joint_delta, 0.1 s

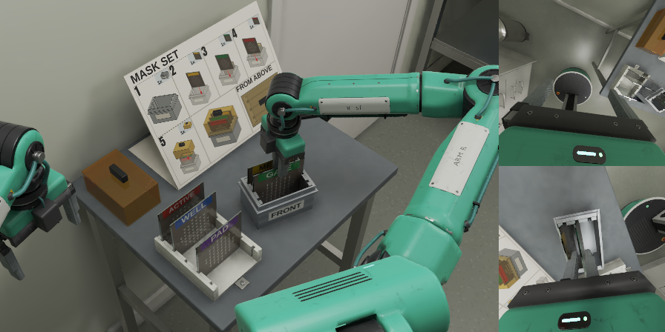R joints 12 104 -19 115 -80 78 -37, 420 -533 981, 0 0 -100, -85 53 0, 14. L joints 113 11 -87 82 -68 100 -107, 561 -37 1188, 0 0 -100, 0 -100 0, 110. Torso joints 611. Base. Camera 26 244 1954, 35 -57 -74, -85 -53 1

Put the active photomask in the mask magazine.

R492510551499523534491500 L500500500499500501500500 T499
